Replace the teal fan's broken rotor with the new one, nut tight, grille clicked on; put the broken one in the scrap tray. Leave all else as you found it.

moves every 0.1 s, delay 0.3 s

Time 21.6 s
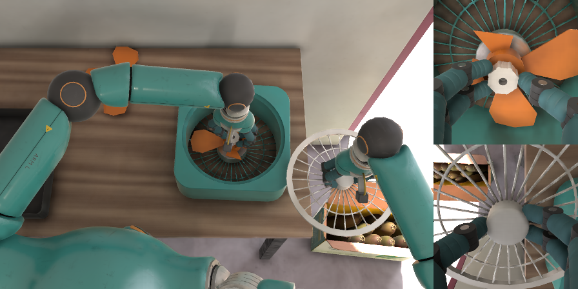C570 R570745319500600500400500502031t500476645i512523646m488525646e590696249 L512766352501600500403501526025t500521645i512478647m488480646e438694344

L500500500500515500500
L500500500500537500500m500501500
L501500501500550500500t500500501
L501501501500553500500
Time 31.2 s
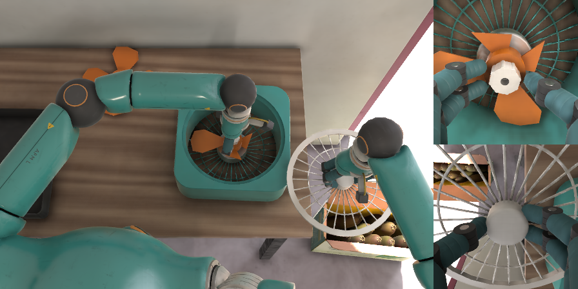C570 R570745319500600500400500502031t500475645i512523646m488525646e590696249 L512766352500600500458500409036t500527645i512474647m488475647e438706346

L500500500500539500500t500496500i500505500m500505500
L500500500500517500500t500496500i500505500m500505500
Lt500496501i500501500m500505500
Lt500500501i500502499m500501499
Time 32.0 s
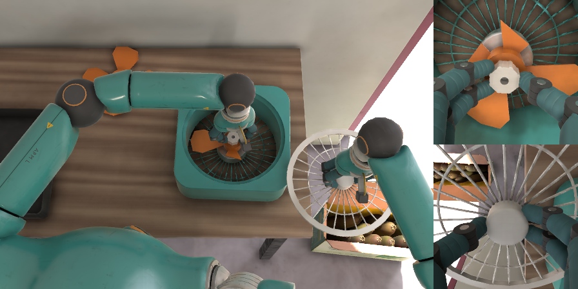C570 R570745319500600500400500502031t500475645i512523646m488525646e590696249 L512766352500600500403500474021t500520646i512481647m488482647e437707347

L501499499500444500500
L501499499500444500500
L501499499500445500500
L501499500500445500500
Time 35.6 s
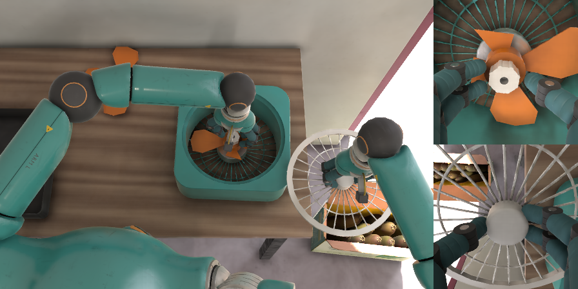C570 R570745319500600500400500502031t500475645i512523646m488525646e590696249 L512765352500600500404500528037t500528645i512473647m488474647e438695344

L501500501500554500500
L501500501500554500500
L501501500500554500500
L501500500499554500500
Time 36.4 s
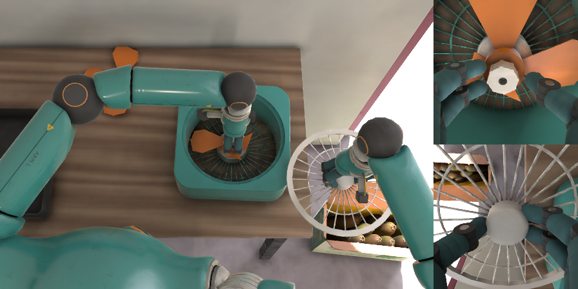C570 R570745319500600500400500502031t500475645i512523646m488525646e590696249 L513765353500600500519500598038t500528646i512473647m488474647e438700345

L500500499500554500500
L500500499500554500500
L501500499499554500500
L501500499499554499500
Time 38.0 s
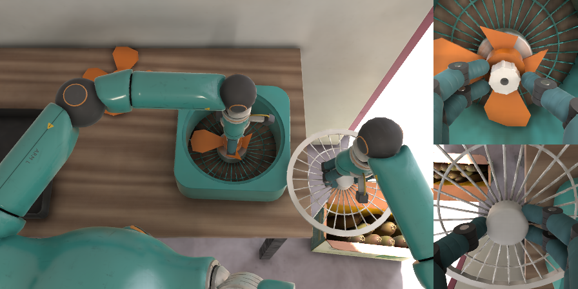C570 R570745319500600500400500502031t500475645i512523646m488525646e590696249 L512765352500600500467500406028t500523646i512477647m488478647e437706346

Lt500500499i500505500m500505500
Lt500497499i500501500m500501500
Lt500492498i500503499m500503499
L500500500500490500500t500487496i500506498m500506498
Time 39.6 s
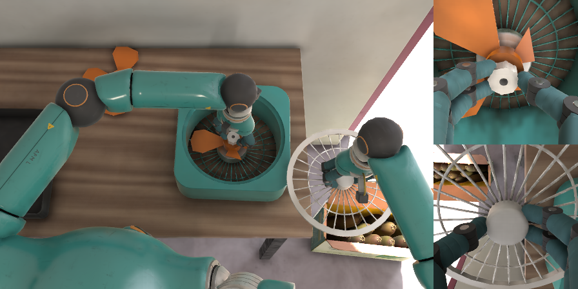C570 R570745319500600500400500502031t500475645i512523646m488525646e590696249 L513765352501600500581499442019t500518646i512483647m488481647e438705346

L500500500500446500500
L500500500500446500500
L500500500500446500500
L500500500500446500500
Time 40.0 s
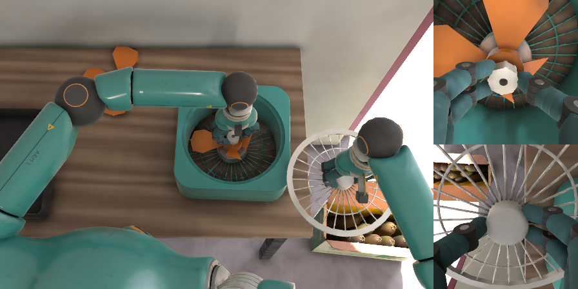C570 R570745319500600500400500502031t500475645i512523646m488525646e590696249 L513765352500600500598500518019t500518646i512483647m488481647e438703345

L499499501500446501500
L499499500500446501500
L500500500500446500500
L499500500500446500500
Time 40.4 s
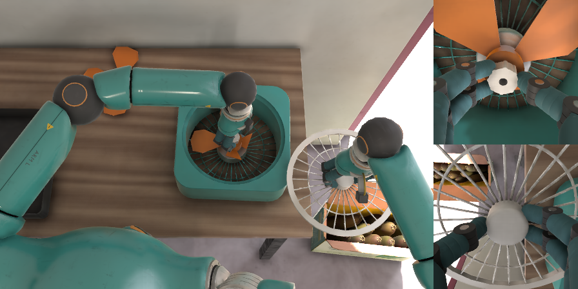C570 R570745319500600500400500502031t500475645i512523646m488525646e590696249 L513765353500600500547500588019t500518646i512482647m488481647e438701345

L499499500500447500500
L500499500500447500500
L499500500500446501500
L499500499500446500500
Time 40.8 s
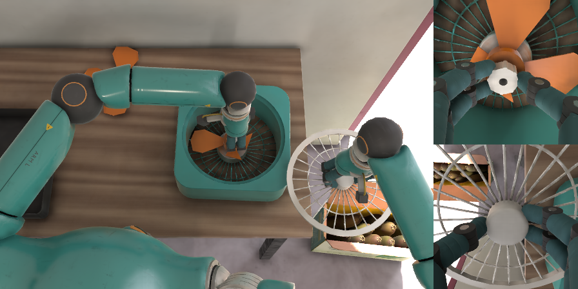C570 R570745319500600500400500502031t500475645i512523646m488525646e590696249 L512765352500600500480500598019t500518646i512482646m488481647e438699345

L500499499500446500500e502489497
L500499500500456500500
L500500500500477500500t500487495m500511496
L500500500500493500500t500489496i500507498m500510496
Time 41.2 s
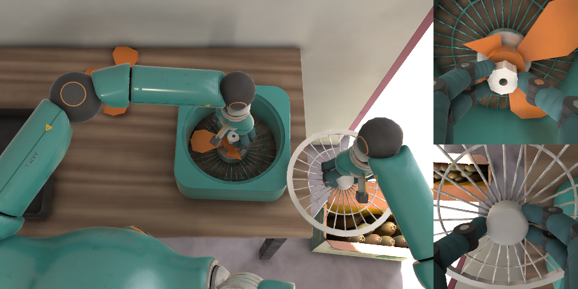C570 R570745319500600500400500502031t500475645i512523646m488525646e590696249 L512764352500600500411500545019t500518646i512482646m488481647e438695344

Lt500491497i500506498m500509497
hold
L500498500
L500495500
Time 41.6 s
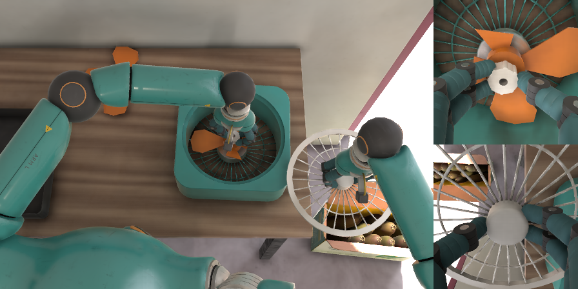C570 R570745319500600500400500502031t500475645i512523646m488525646e590696249 L512764352500600500403500526019t500518646i512482646m488481647e438694344

L498489501500502500500
L494480500500505500500
L484475499500508500500
L470478499500512500500
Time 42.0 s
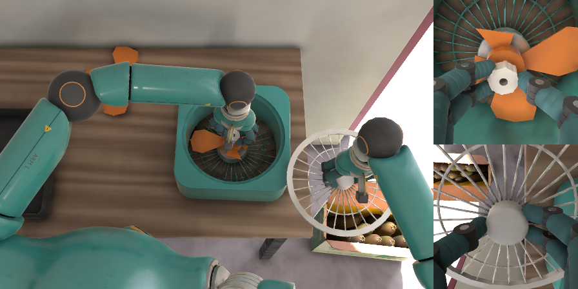C570 R570745319500600500400500502031t500475645i512523646m488525646e590696249 L512763352500600500404500526020t500518646i512482646m488481647e438694344

L456484499500515501500
L448489499500515501500t500490496
L445494498499515500500t500488495i500506498m500510496
L444499498499515500500t500487495i500507498m500511496
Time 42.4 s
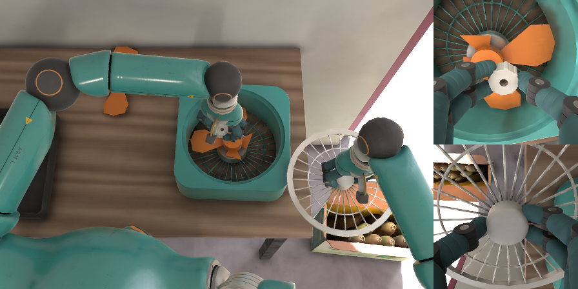C570 R571745319500600500400500502031t500475645i512523646m488525646e590696249 L503754352500600500408500540019t500518646i512483646m488481647e431687346

L444503498499515501500m500512496
L444505498500516501500i500508498
L447509498500516501500
L453515498499515500500t500489496i500506498m500511496
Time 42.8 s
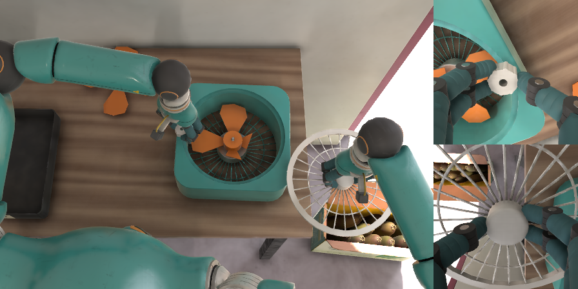C570 R570745319500600500400500502031t500475645i512523646m488525646e590696249 L479752352501600500420500559019t500518646i512483646m488481647e407683352

L464525498499515501500t500491497i500505498m500510497
L480538499500515501500
L492546500500514500500
L498547500500513500500
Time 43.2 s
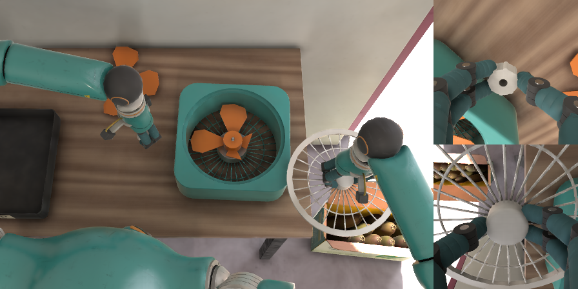C570 R570745319500600500400500502031t500475645i512523646m488525646e590696249 L457757351501600500435500576019t500518646i512483646m488481647e385685353

L499541500500510500500
L500529499500506500500
L501517500500503500500e504507502
L500509500
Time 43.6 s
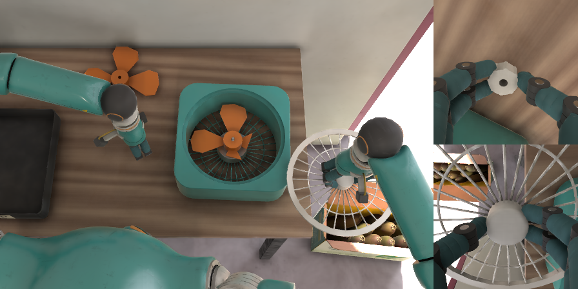C570 R570745319500600500400500502031t500475645i512523646m488525646e590696249 L454776351500600500452500588019t500518646i512483646m488481647e382695356

L500504500t500495498i500503499m500505498
L500502500t500499500i500501500m500501500
L500502500t500501500i500499500m500499500
Lt500503500i500497500m500497500
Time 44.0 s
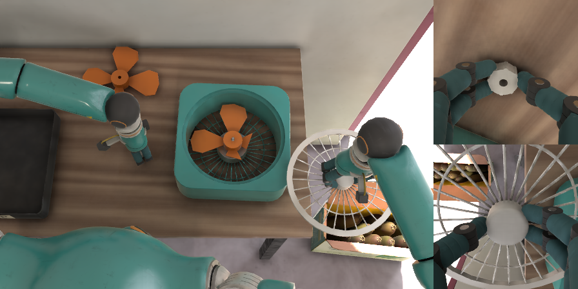C570 R570745319500600500400500502031t500475645i512523646m488525646e590696249 L454783351500600500456500590019t500518646i512483646m488481647e383700357

Lt500504500i500496500m500496500
Lt500508500i500492500m500493500
Lt500511500i500491500m500492500
Lt500511499m500494500
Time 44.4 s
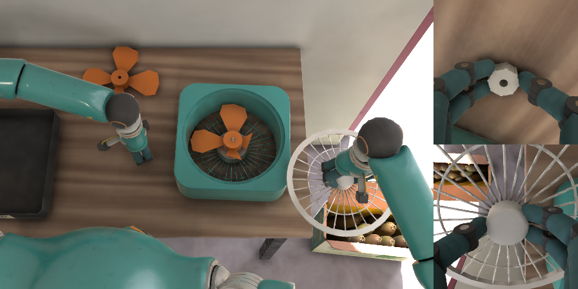C570 R570745319500600500400500502031t500475645i512523646m488525646e590696249 L454783351500600500456500590023t500521646i512481646m488479647e383700357

Lt500509499m500497500
Lt500503499
L500497500t500504500i500494500m500493500
L500491500t500502500m500492499
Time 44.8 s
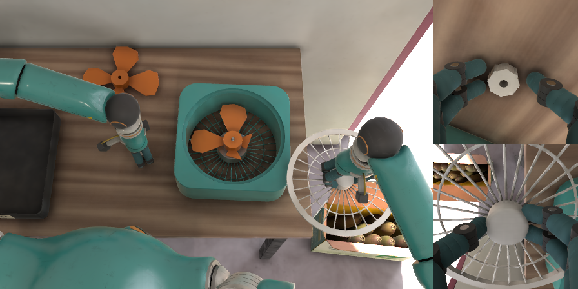C570 R570745319500600500400500502031t500475645i512523646m488525646e590696249 L454783351500600500456500590043t500532645i512472646m488472647e383701357

L500479500500502500500m500494500
L500466501500505500500m500498500
L501456501500509500500
L503452500500513500500
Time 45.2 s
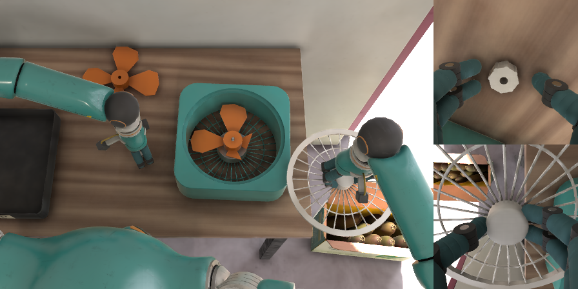C570 R570745319500600500400500502031t500475645i512523646m488525646e590696249 L454781351500600500456500590051t500535645i512468646m488466646e383700357

L509456500500515500500
L520466501500515500500e516484498
L532479501500516500500e530490501
L544490502500516500500e542498503
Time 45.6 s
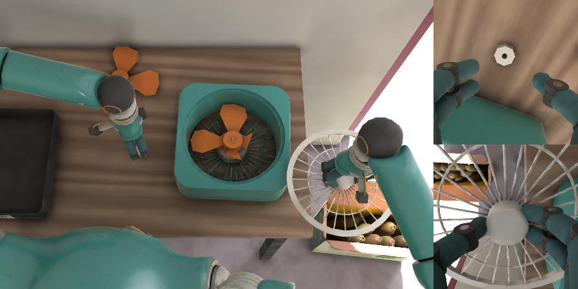C570 R570745319500600500400500502031t500475645i512523646m488525646e590696249 L455762351500600500470500595052t500535645i512467646m488465647e381691355

L551496502500516500500e551503502
L553498502500516500500
Ri500474489m500472488 L553498501500516500500
L552498501500515500500
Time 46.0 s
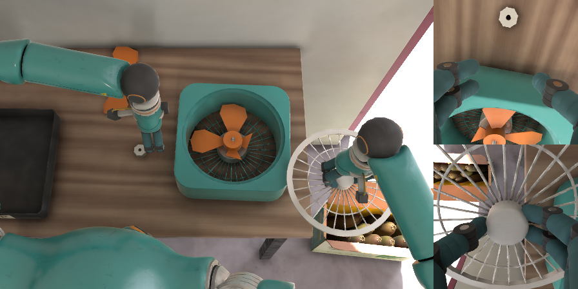C570 R570745319500600500400500502031t500475645i512523646m488525646e590696249 L473754351500600500497500600052t500535645i512467646m488466647e398687355

L552498502500515499500
L551498502501516499500
L547501502501514499500
L538507501501511499500
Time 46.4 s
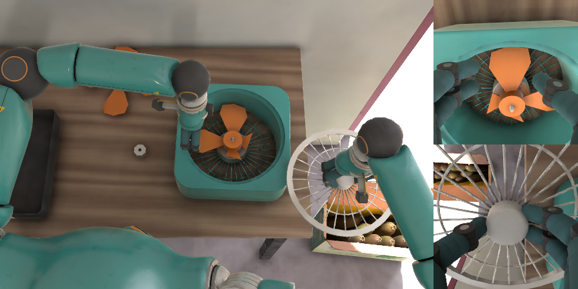C570 R570745319500600500400500502031t500475645i512523646m488525646e590697249 L495753352499600499520501598052t500535645i512467646m488466647e421690351

L525513501500508499500
L511518501
L503519501
L500514501501500500500
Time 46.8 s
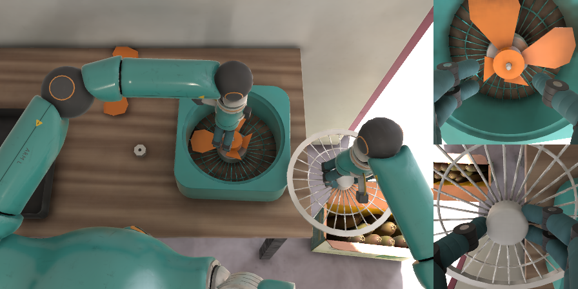C570 R571745319500600500400500502031t500475645i512523646m488525646e590697249 L512755352500600499537501593052t500535645i512467646m488466647e437695345

L500508500
hold
L500501500
hold
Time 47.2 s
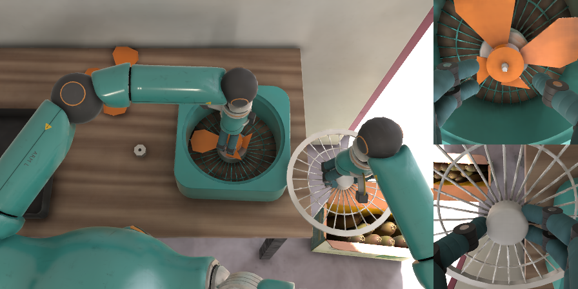C570 R570745319500600500400500502031t500475645i512523646m488525646e590697249 L513761352500600500538500593052t500535645i512466646m488466647e438698345

hold
L500505500
L500510500
L499514500
L499516501
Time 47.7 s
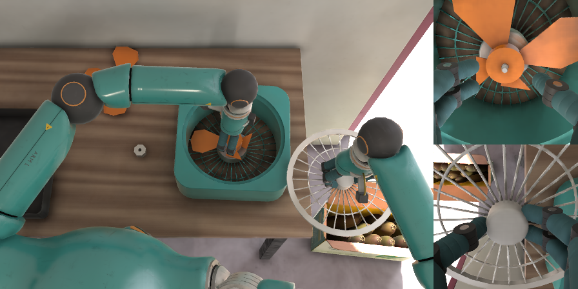C570 R570745319500600500400500502031t500475645i512523646m488525646e590697249 L513762352500600500538500593052t500535645i512466646m488466647e438699345

L500514501
L501509500
L500504500
L500501500
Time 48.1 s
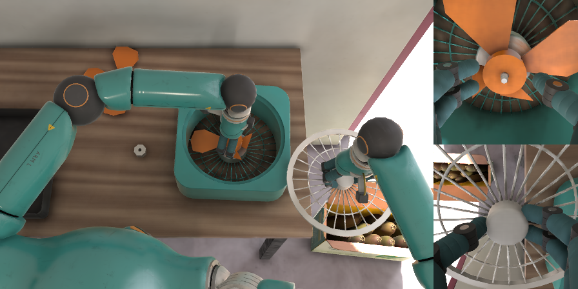C570 R570745319500600500400500502031t500475645i512523646m488525646e590697249 L512768352500600500538500593052t500535645i512467646m488466647e438701345

hold
Lt500496500i500504500m500504500
Li500505500m500505500
Lt500495500m500505500
Lt500496500i500505500m500505500
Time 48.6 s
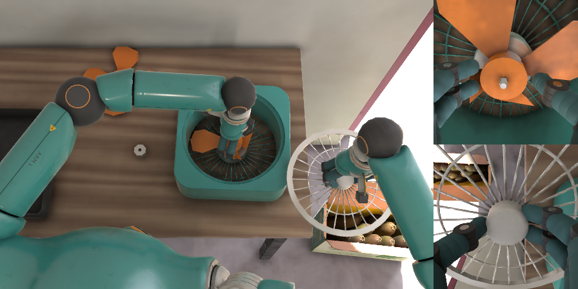C570 R570745319500600500400500502031t500475645i512523646m488525646e590697249 L513770352500600500538500593052t500535645i512467646m488466647e439703345

Lt500496500i500505500m500505500
Lt500496500i500505500m500505500
L500500500t500496500i500499500m500501500
Li500503499m500503499
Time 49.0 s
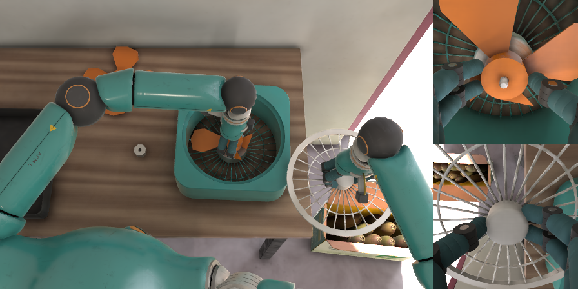C570 R570745319500600500400500502031t500475645i512523646m488525646e590697249 L513770352500600500538500593042t500530645i512471647m488471647e439703345

Lt500489497i500509498m500509498
Lt500483494i500515496m500515496
Lt500481494i500516496m500515496
Lt500481494i500516496m500516496
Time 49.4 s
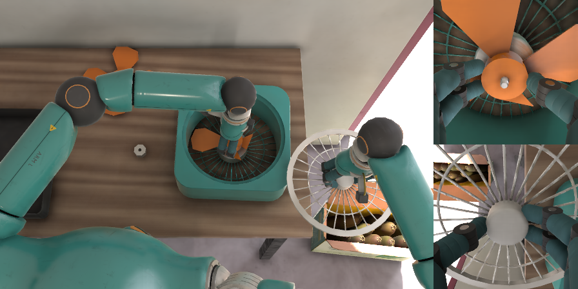C570 R570745319500600500400500502031t500475645i512523646m488525646e590697249 L513770352500600500538500593039t500528646i512472647m488472647e439703345

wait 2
L500495500
L500490500
L500480500
L499471500
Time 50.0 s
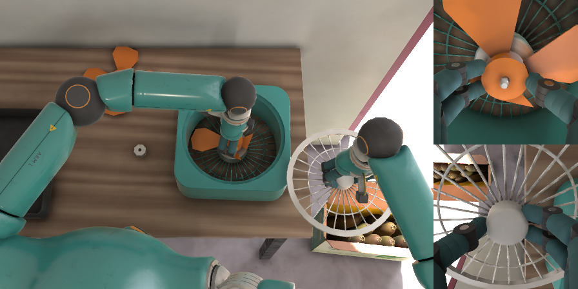C570 R570745319500600500400500502031t500475645i512523646m488525646e590697249 L513770352500600500538500593036t500527645i512474647m488474647e439703345

L496464500
L491462500
L478471499
L463482497
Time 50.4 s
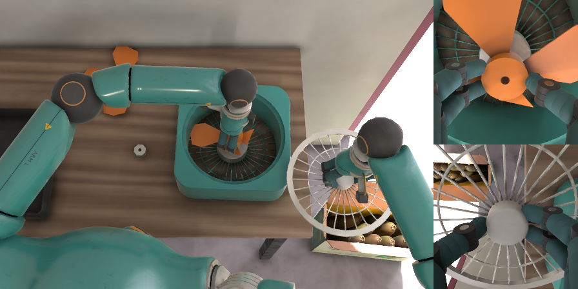C570 R570745319500600500400500502031t500475645i512523646m488525646e590697249 L512760352500600500538500593036t500527645i512474647m488474647e438699345

L451493496499501500500
L446498496
L444501496e445494513
L444501496e446493508
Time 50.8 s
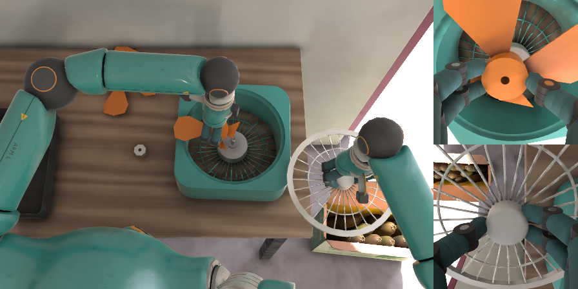C570 R570745319500600500400500502031t500475645i512523646m488525646e590697249 L498749351500600500538500592036t500527645i512474647m488474647e423690350

L443501495
L443501495500501501500
L444501496
L444502496
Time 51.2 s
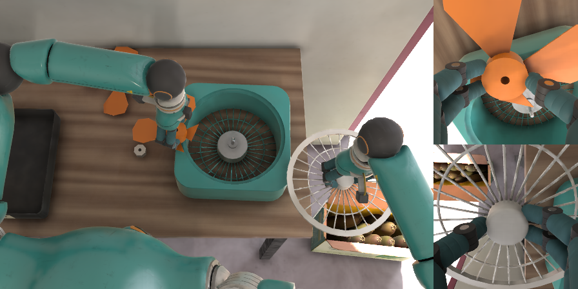C570 R570745319500600500400500502031t500475645i512523646m488525646e590696249 L473749350501600500538500592036t500527645i512474647m488474647e398687355

L445503495499501500500
L445503495e445499483
L444503496
L444503496
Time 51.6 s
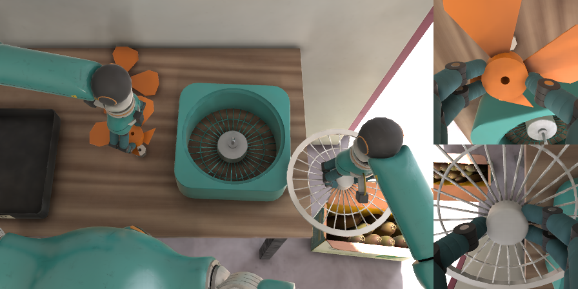C570 R570745319500600500400500502031t500475645i512523646m488525646e590696249 L449750348501600500540499592036t500527645i512474647m488474647e374688352

L445504495
L444504495500501501500
L444503496
L444503496
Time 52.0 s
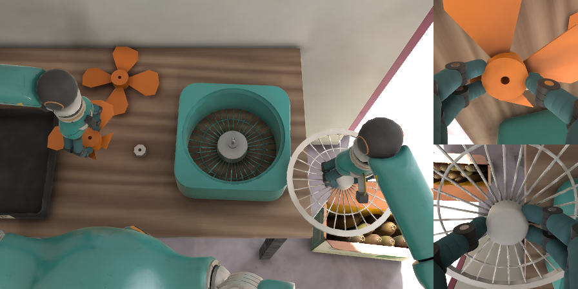C570 R570745319500600500400500502031t500475645i512523646m488525646e590697249 L425752346501600500540500592036t500527645i512474647m488474647e350689341

L445504495
L444504495499501500500
L444503495
L444503495
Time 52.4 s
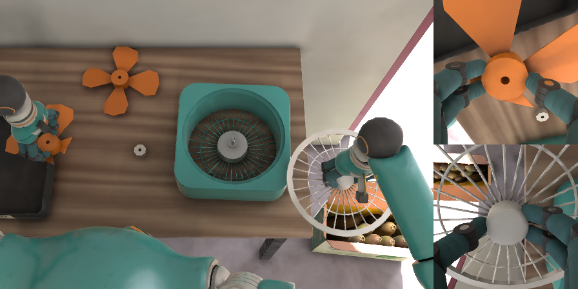C570 R570745319500600500400500502031t500475645i512523646m488525646e590697249 L404753345500600500541500591036t500527645i512474647m488474647e334690326

L447504496
L500500499500500500500 B500500500
L498500499
hold
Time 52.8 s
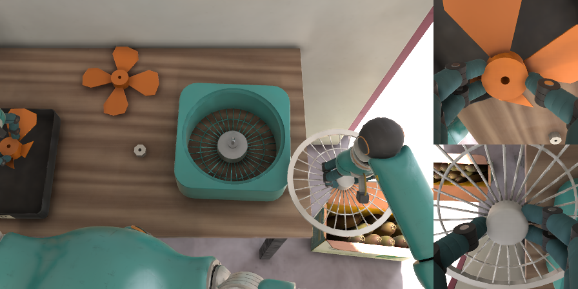C570 R571745319499600500400499502031t500475645i512523646m488525646e590697248 L384754344501600499542500591036t500527645i512474647m488474647e321691303

L499500500
hold
hold
L500500501500498500500
L500501502500495500500
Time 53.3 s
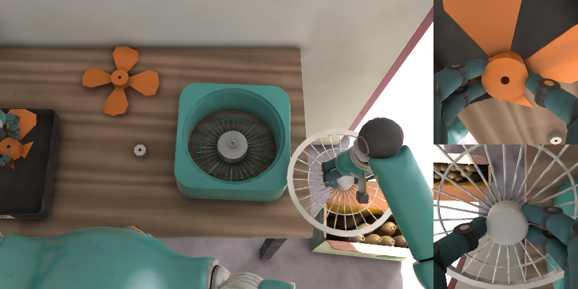C570 R571745319500600500400500502031t500475645i512523646m488525646e590697249 L384755343501600499542500591036t500527645i512474647m488474647e321691303

L500503504500490501500
L500504506500485502500
L500504507501483502500
R500500500 L500504507501482502500
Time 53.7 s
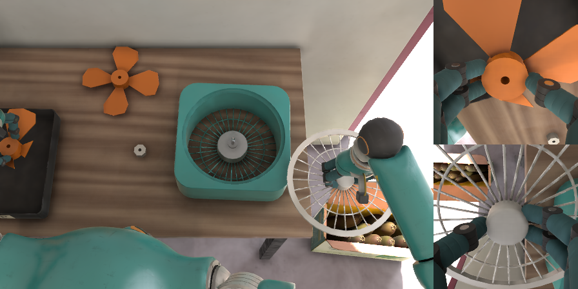C570 R571745319500600500400500502031t500475645i512523646m488525646e590697249 L384755343501600499539500592036t500527645i512474647m488474647e321691303

L500505507500482501500
L500505506500482501500
L500505507500482502500
L500504507501482502500
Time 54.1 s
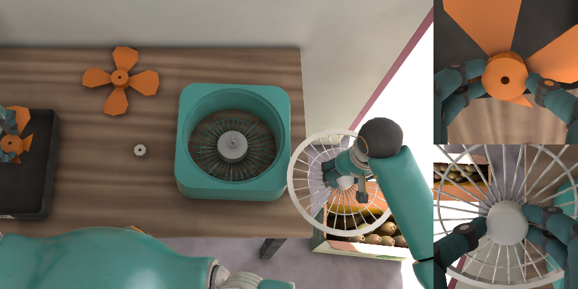C570 R570745319500600500400500502031t500475645i512523646m488525646e590697249 L384757346498600500516500599036t500527645i512474647m488474647e322691306

L500504507501482502500
L499504507500482502500
L499505507500482502500
L500505507500482501500
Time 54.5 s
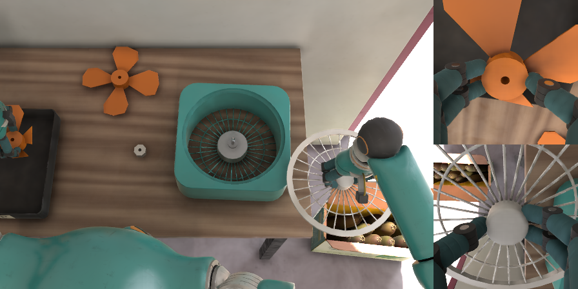C570 R570745319500600500400500502031t500475645i512523646m488525646e590697249 L384759349497600499489500599036t500527645i512474647m488474647e323692310

L500505507501482501500
L500505507501482502500
L500504507500482502500
L500504507500482502500
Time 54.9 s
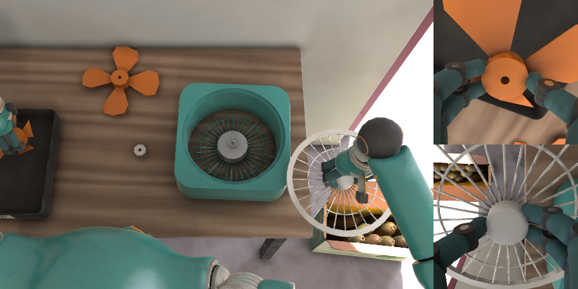C570 R570745319500600500400500502031t500475645i512523646m488525646e590697249 L384761352495600498463500593036t500527645i512474647m488474647e324694313

L500509505500484501500
L500515504500488501500e503501506
L500522503501493501500
L500527502
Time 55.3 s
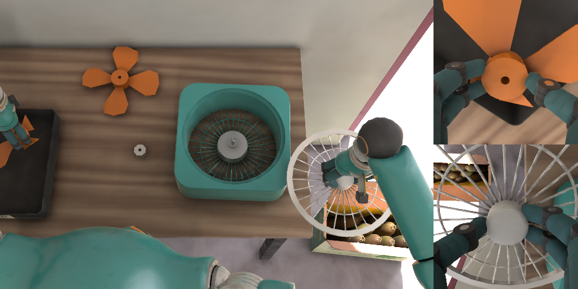C570 R570745319500600500400500502031t500475645i512523646m488525646e590697249 L384763355493600497439498579036t500527645i512474647m488474647e326695316

L500526500500499500500
L500519499
L500512499
L500507500t500483495i500515496m500513496
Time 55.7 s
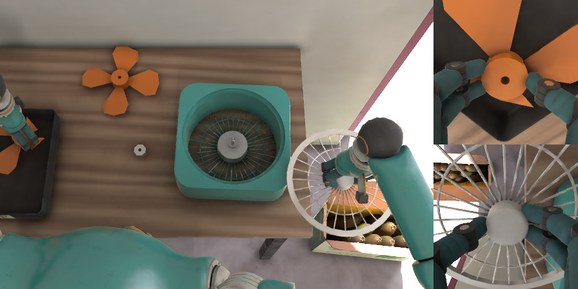C570 R570745319500600500400500502031t500475645i512523646m488525646e590697249 L384773357492600496430497571036t500527645i512474647m488474647e327698320

L500504500t500492498i500507498m500506498
Lt500501500i500499500m500499500
Lt500502500i500498500m500498500
Lt500503500i500497500m500497500
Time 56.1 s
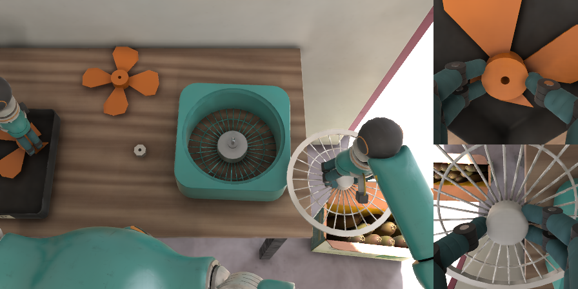C570 R570745319500600500400500502031t500475645i512523646m488525646e590697249 L384778357492600496429497571036t500527645i512474647m488474647e327699321

Lt500503500i500496500m500496500
Lt500505500i500495500m500495500
Lt500504500
hold
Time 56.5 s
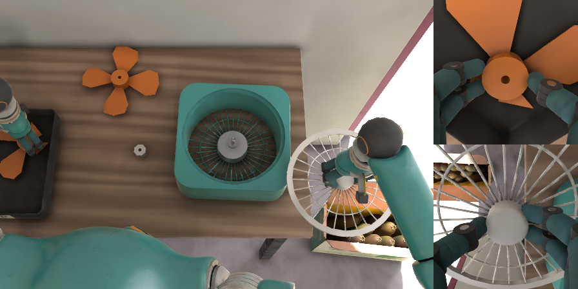C570 R570745319500600500400500502031t500475645i512523646m488525646e590697249 L384779357492600496429497571041t500530645i512472647m488472647e327699321

hold
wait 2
L500493500t500501500i500499500m500498500
L500485501
L504475504m500499500
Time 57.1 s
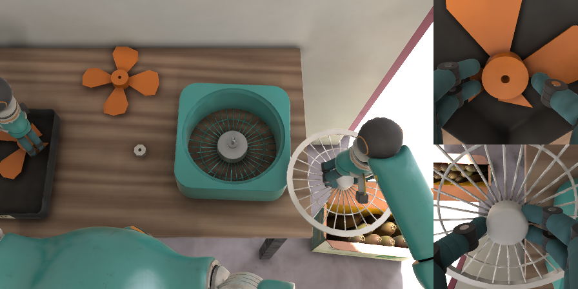C570 R570745319500600500400500502031t500475645i512523646m488525646e590697249 L384778357492600496429497571050t500534645i512467647m488467647e327699321

L510470508500498500500
L520473517500496499500
L530481525501494499500
L536488530501493499500e528500535
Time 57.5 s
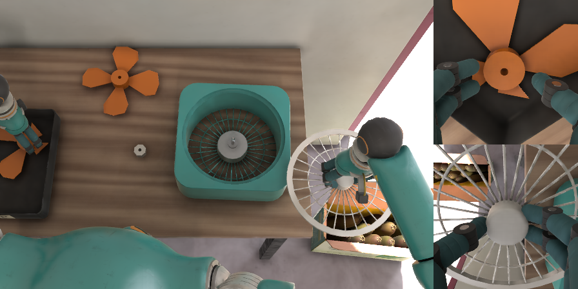C570 R570745319500600500400500502031t500475645i512523646m488525646e590697249 L385771358492600496429497571052t500535645i512466647m488466647e328697321

L539491532501493499500e531500535
L540494533501493499500e534502534
L541496533502493498500
L541499533502493498500
